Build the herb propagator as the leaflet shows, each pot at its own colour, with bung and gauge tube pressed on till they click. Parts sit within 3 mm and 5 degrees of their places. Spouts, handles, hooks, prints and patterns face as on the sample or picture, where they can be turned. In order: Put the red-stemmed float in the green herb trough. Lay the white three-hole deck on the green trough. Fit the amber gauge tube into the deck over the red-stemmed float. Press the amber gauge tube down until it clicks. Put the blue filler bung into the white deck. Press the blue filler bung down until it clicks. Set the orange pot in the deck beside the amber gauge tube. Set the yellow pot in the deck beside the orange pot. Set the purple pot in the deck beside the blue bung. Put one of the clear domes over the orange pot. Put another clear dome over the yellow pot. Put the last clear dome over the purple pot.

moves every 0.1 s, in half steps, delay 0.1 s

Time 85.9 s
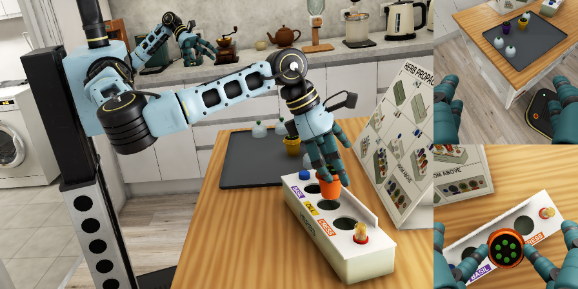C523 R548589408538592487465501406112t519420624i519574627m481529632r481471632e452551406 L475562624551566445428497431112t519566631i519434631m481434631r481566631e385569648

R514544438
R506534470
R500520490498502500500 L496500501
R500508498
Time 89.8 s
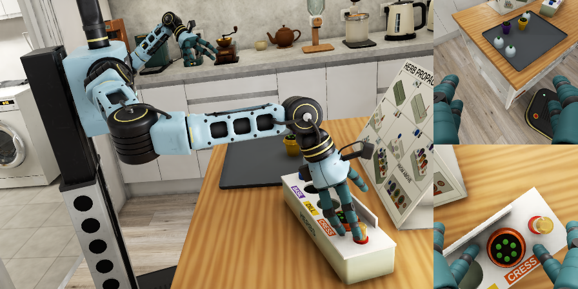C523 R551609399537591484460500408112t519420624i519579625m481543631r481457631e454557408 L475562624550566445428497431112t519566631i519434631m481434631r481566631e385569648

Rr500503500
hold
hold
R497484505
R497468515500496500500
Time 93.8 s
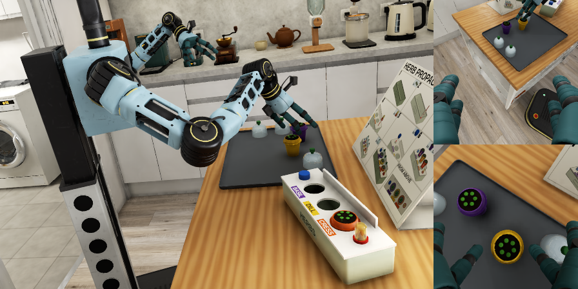C523 R545606518545586524548500412112t519420624i519579625m481539631r481461631e479580444 L475562625550566445428497431112t519566631i519434631m481434631r481566631e385569647

R499510496
R499518494
R499530494
R499534496
R500534498
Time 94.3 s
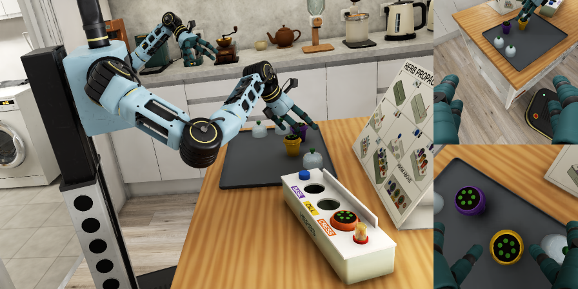C523 R545608517545586524548500412112t519420624i519579625m481539631r481461631e478581443 L475562625550566445428497431112t519566631i519434631m481434631r481566631e385569647

R500528498
R498520498
hold
hold
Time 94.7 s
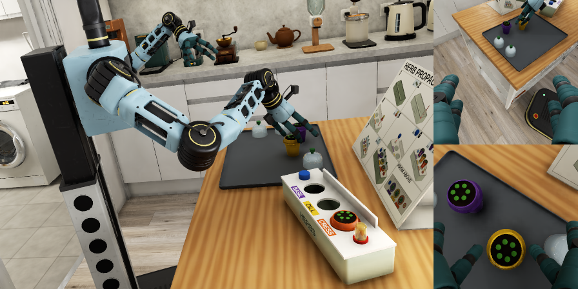C523 R545613517545586524548500412112t519420624i519579625m481539631r481461631e477583443 L475562625550566445428497431112t519566631i519434631m481434631r481566631e385569647

hold
hold
Rm500484500r500516500
Rm500482501r500518501
Rm500479498r500521498
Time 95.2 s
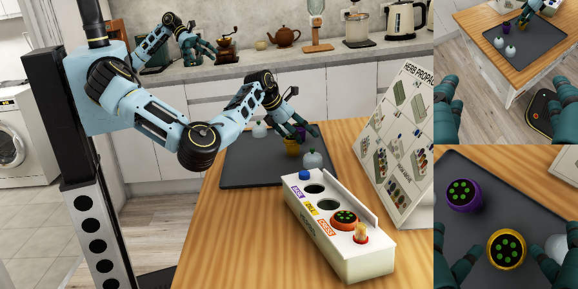C523 R545614517545586524548500412112t519420624i519579625m481537631r481463631e477583443 L475562625550566445428497431112t519566631i519434631m481434631r481566631e385569647

Rm500477495r500522495
Rm500476494r500524494
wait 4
R499484494
R500466488500502500500
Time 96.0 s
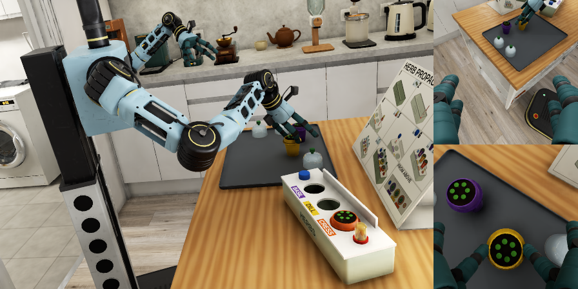C523 R545613517545586524548500412112t519420624i519579625m481529632r481471632e477583443 L475562625551566445428497431112t519566631i519434631m481434631r481566631e385569647

R501438465500510500500
R500420437500520500500e504468467
R499416404500530500500e496462448
R500422380500538500500
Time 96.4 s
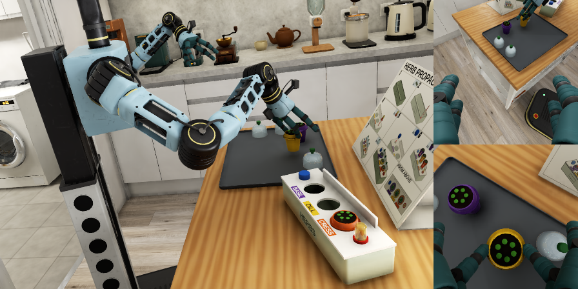C523 R545606513546586522544500410112t519420624i519579625m481529632r481471632e477580441 L475562625550566445428497431112t519566631i519434631m481434631r481566631e385569647

R501434361500540500500
R501446353500542500500
R500456347500542500500
R502464345500542500500
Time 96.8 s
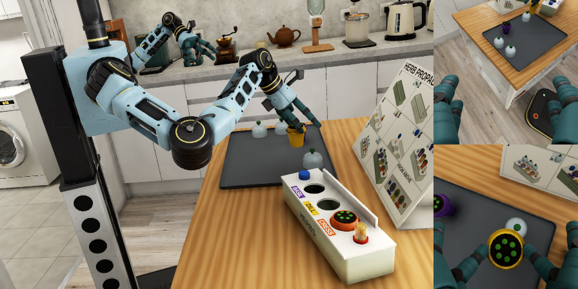C523 R546595494549586513525501403112t519420624i519579625m481529633r481471632e474575430 L475562625550566445428497431112t519566631i519434631m481434631r481566631e385569647

R502468345498542500500e449452427
R502470345498542500500
R502470345498542500500
R502472345498542500500
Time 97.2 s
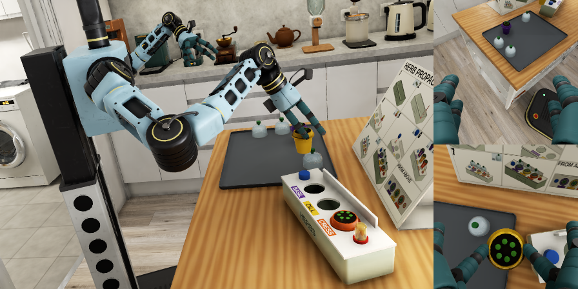C523 R546590470551586502503501400112t519420624i519579625m481529633r481471632e466568419 L475562625550566445428497431112t519566631i519434631m481434631r481566631e385569647

R502474345498542500500
R502478345498542500500
R502486345500542500500
R500498347500540500500
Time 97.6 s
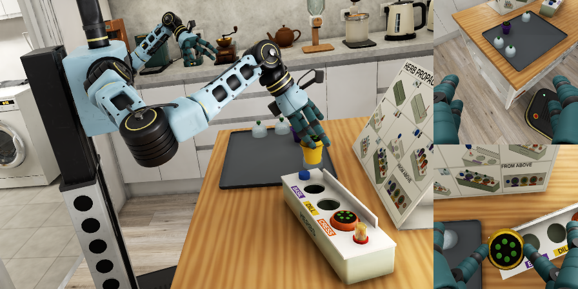C523 R547586445550586491481501402112t519420624i519579625m481529633r481471632e457559410 L475562625550566445428497431112t519566631i519434631m481434631r481566631e385569647

R500520357500538500500
R500540376498534498500
R498552411498526498500
R499552445
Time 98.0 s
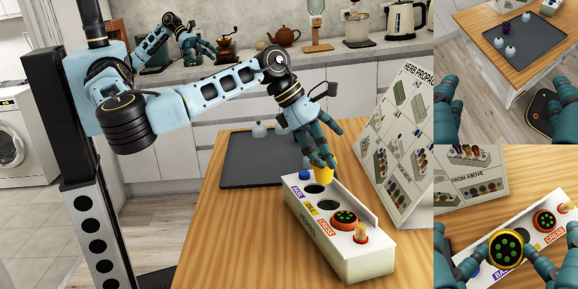C523 R547589423547586481461501408112t519420624i519579625m481529633r481471632e451550406 L475562624551566445428497431112t519566631i519434631m481434631r481566631e385569647

R497538474
hold
hold
hold
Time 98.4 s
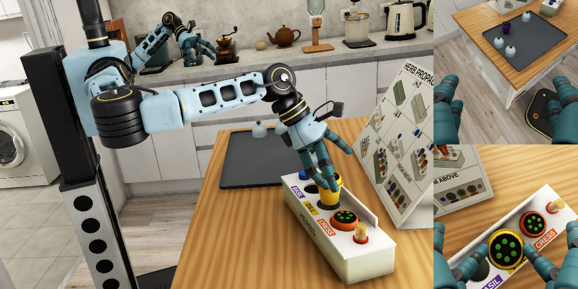C523 R547595416546586477455500411112t519420624i519579625m481529633r481471632e449547405 L475562624550566445428497431112t519566631i519434631m481434631r481566631e385569648

hold
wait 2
R496498503
hold
R496498503
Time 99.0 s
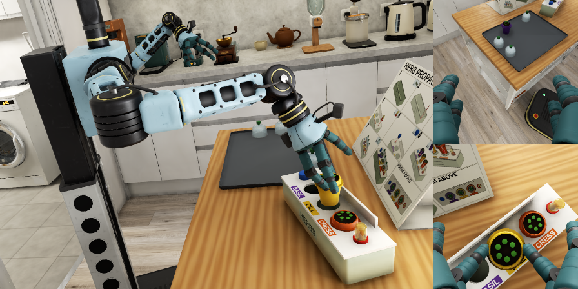C523 R547596416546586477455500411112t519420624i519579625m481529633r481471632e449547405 L475562624550566445428497431112t519566631i519434631m481434631r481566631e385569648

hold
hold
R496508501
R494522501500498500500
R494540501
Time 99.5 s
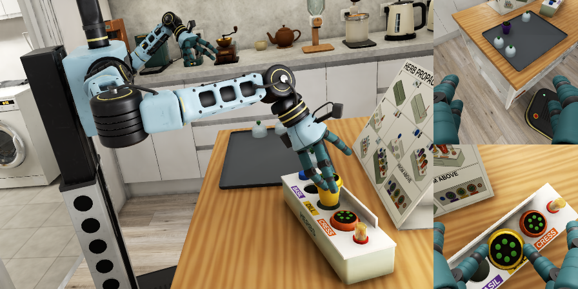C523 R547596416546586477455500411112t519420624i519579625m481529633r481471632e449547405 L475562624550566445428497431112t519566631i519434631m481434631r481566631e385569648

R494554499
R496554499
R498546500
R498536500
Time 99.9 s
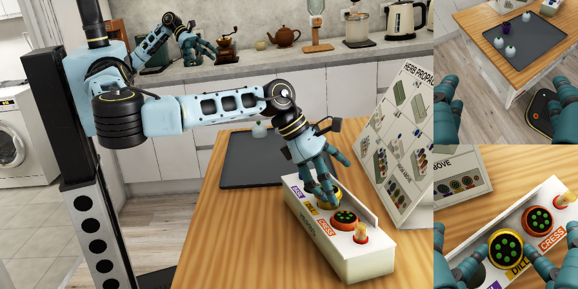C523 R547604416546586477456500410112t519420624i519579625m481529633r481471632e449548405 L475562624550566445428497431112t519566631i519434631m481434631r481566631e385569648

R498528500
hold
hold
R496502501
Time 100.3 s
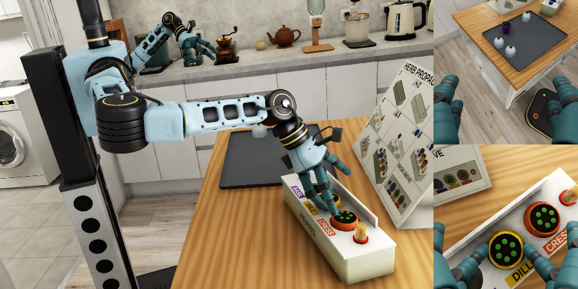C523 R547608416546586477456500410112t519420624i519579625m481529633r481471632e449550405 L475562624550566445428497431112t519566631i519434631m481434631r481566631e385569648

hold
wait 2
Rm500514500r500486500
Rm500522498r500478498
Rm500523498r500477498
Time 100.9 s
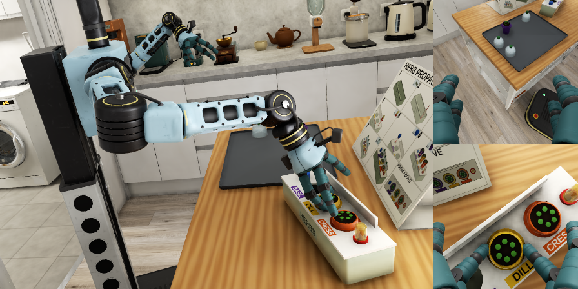C523 R547609416546586477456500410112t519420624i519579625m481530633r481470633e449550405 L475562624550566445428497431112t519566631i519434631m481434631r481566631e385569648

Rm500513498r500488498
Rm500497500r500503500
Rm500491500r500509500
Rm500490500r500509500
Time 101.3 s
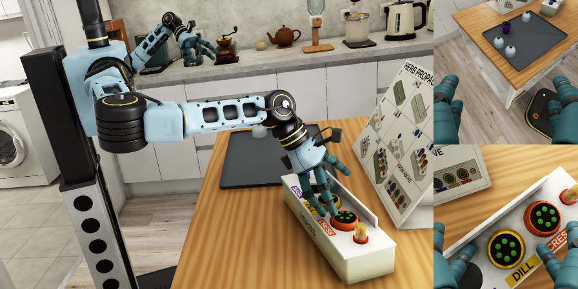C523 R547609416546586477456500410112t519420624i519579625m481550631r481451631e449550405 L475562624550566445428497431112t519566631i519434631m481434631r481566631e385569648

Rr500506500
hold
Rr500502500
hold
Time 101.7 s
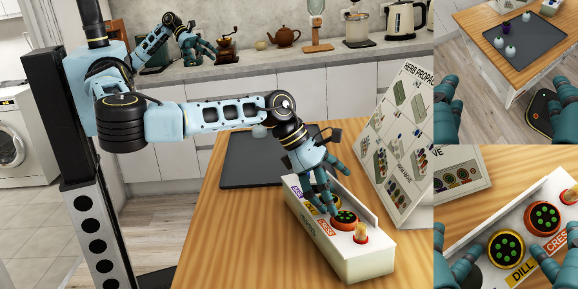C523 R547609416546586477456500410112t519420624i519579625m481540631r481460631e449550405 L475562624550566445428497431112t519566631i519434631m481434631r481566631e385569648

hold
R499486504500498500500
R498470513500494500500
R500454541500484500500
R502446571500474500500
R505450605500464500500
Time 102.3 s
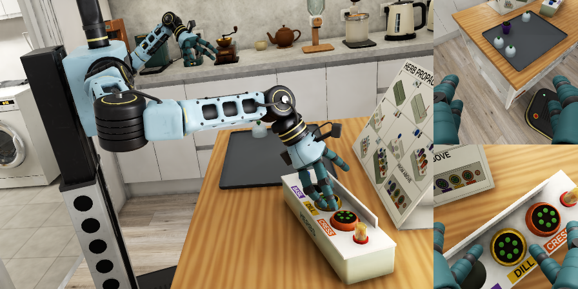C523 R547605418546586479458500409112t519420624i519579625m481539631r481461631e449549405 L475562624550566445428497431112t519566631i519434631m481434631r481566631e385569648

R505462627500458498500
R505474640500456498500e538560525
R506484644500454498500e543564532
R507490647502454498500
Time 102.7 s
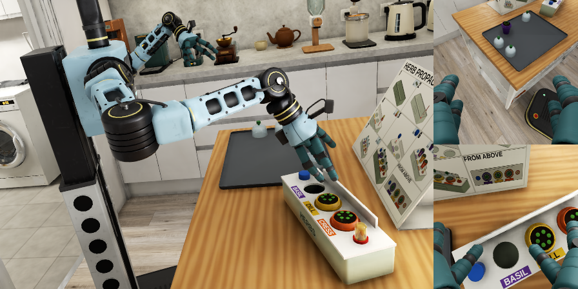C523 R548599436550586488477500403112t519420624i519579625m481539631r481461631e453556407 L475562624550566445428497431112t519566631i519434631m481434631r481566631e385569648

R507496647502454498500
R507498649502454498500
R505500648502452500500
R505500648502452500500
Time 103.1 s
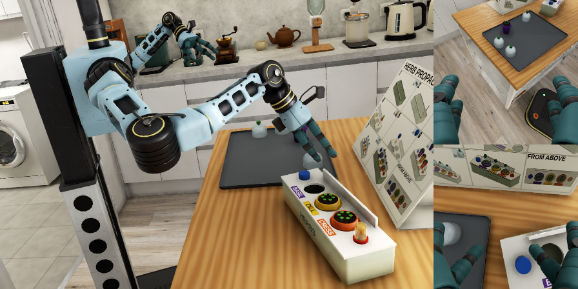C523 R549598456552586499499500400112t519420624i519579625m481539631r481461631e461566414 L475562625550566445428497431112t519566631i519434631m481434631r481566631e385569648

R507500647502452498500
R507502649502454498500
R507502649502454498500
R507502647502454498500
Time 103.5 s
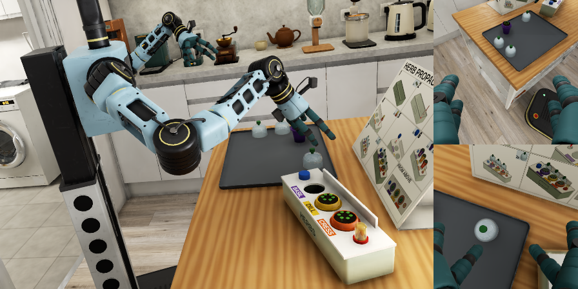C523 R551599483550585514527500404112t519420624i519579625m481539631r481461631e470574425 L475562625550566445428497431112t519566631i519434631m481434631r481566631e385569648

R507500646502452498500e553512583
R505500646502454498500
R505502646502454498500
R507506646502454498500
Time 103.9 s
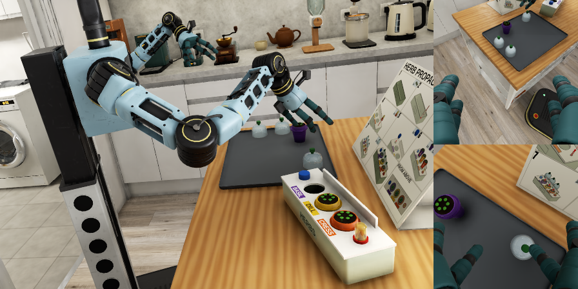C523 R553599506546585526550500413112t519420624i519579625m481539631r481461631e478577438 L475562625550566445428497430112t519566631i519434631m481434631r481566631e385569648

R507510646502454498500
R507516639502458500500
R507524627502462500500
R503530599502474500500
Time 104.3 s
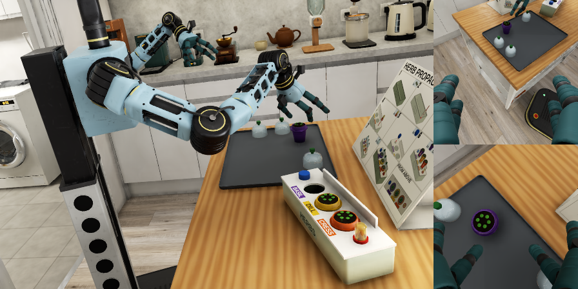C523 R554601529538585537569500428112t519420624i519579625m481539631r481461631e485577454 L475562625551566445428497430112t519566631i519434631m481434631r481566631e385569648

R501532565502484498500
R500524533
hold
hold
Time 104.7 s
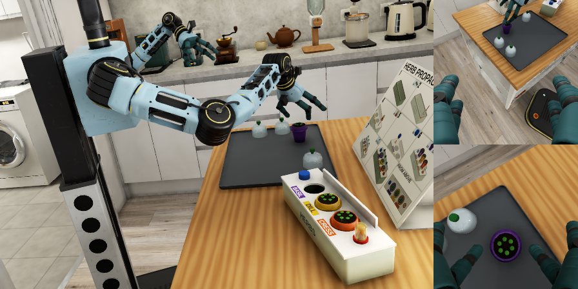C523 R555605543534585541578500437112t519420624i519579625m481539631r481461631e487577464 L475562625551566445428497431112t519566631i519434631m481434631r481566631e385569648

hold
hold
R498498498
R498500498
R499508496
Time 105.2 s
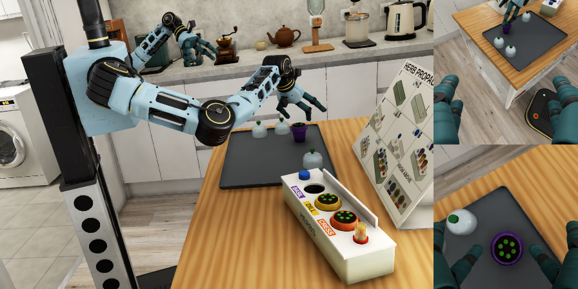C523 R555606543534584541578500437112t519420624i519579625m481539631r481461631e486577464 L475562625550566445428497431112t519566631i519434631m481434631r481566631e385569648

R499516496500502500500
R499526496
R499532496
R497532496
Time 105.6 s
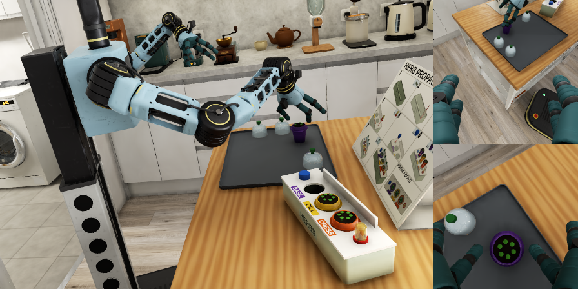C523 R555608543534584541577500437112t519420624i519579625m481539631r481461631e486578464 L475562625551566445428497431112t519566631i519434631m481434631r481566631e385569648

R497528496
hold
hold
hold
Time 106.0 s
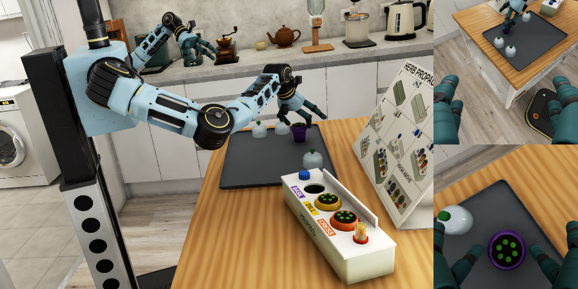C523 R555613543534584541577500436112t519420624i519579625m481539631r481461631e485580464 L475562625550566445428497431112t519566631i519434631m481434631r481566631e385569648

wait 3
R499500496
hold
R499500494
hold
R499498496
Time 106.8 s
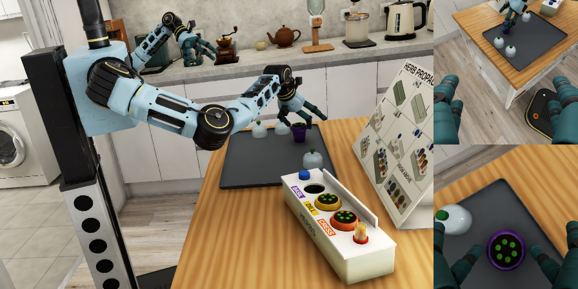C523 R555613543534584541577500436112t519420624i519579625m481539631r481461631e485580464 L475562625550566445428497431112t519566631i519434631m481434631r481566631e385569648

hold
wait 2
Rm500483500r500516500
Rm500483501r500518501
Rm500479498r500521498
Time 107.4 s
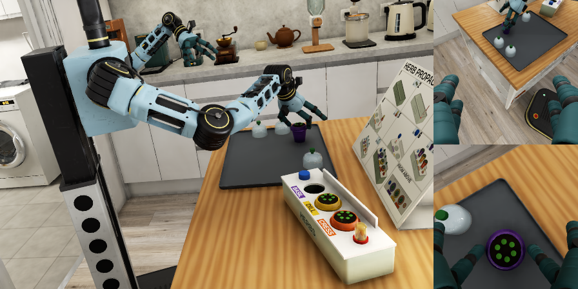C523 R555613543534584541577500436112t519420624i519579625m481533632r481467632e485580464 L475562625550566445428497431112t519566631i519434631m481434631r481566631e385569648

Rm500478496r500522495
Rm500476494r500524494
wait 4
R499484494e505488495
R498466488500504500500
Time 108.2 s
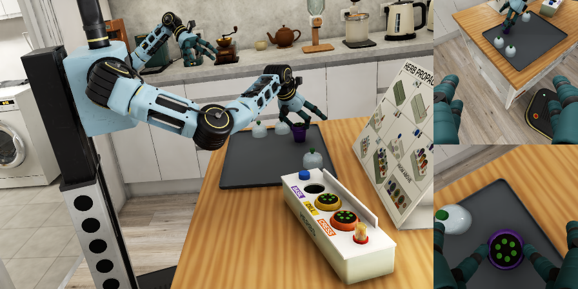C523 R555613543534585541577500436112t519420624i519579625m481529632r481471633e485580464 L475562625551566445428497431112t519566631i519434631m481434631r481566631e385569648

R495440466500514500500
R490422439502526500500
R487420407502540500500
R484430381500548500500
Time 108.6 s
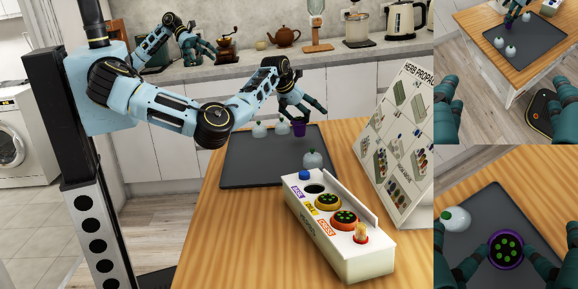C523 R554604537538584538572500430112t519420624i519579625m481529632r481471633e486578460 L475562625550566444428497431112t519566631i519434631m481434631r481566631e385569647

R483444365500552502500
R482456357500554502500
R481466353500552502500e467488409
R483472353498552500500
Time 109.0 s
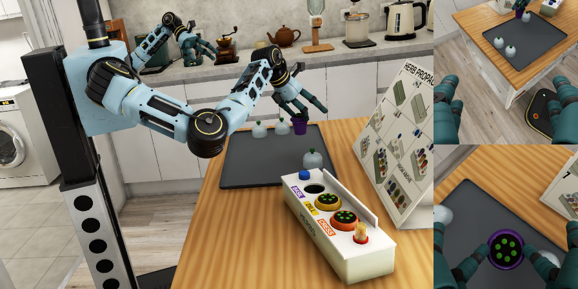C523 R552596517546584528550501414112t519420624i519579625m481529632r481471633e483577448 L475562625550566444428497431112t519566631i519434631m481434631r481566631e385569647

R482478351498552500500
R482480349498554500500
R482482349498554500500
R482480347498556500500
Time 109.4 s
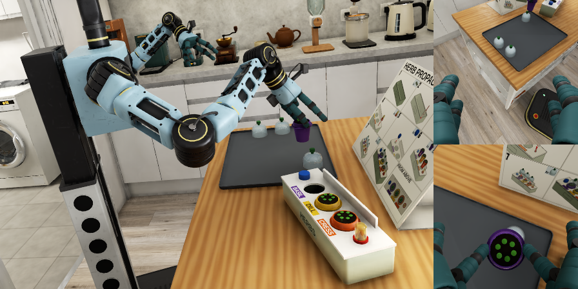C523 R550592494552584514524501403112t519420624i519579625m481529632r481471633e476575434 L475562625550566444428497431112t519566631i519434631m481434631r481566631e385569647

R482482349498556500500e451466426
R482480349500556500500
R484480348500554500500
R484480348500554502500
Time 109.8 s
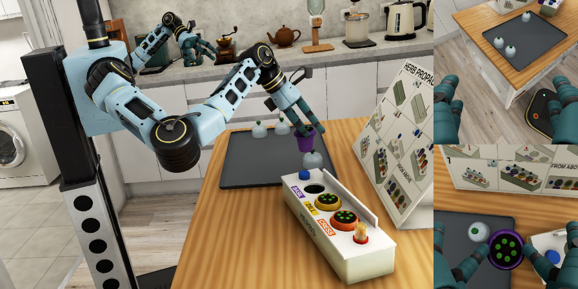C523 R547590470554584498495501400112t519420624i519579625m481529632r481471633e468571422 L475562625550566445428497431112t519566631i519434631m481434631r481566631e385569648

R482482349498554502500
R482488351498554500500
R483508365498550500500
R485528383498544500500
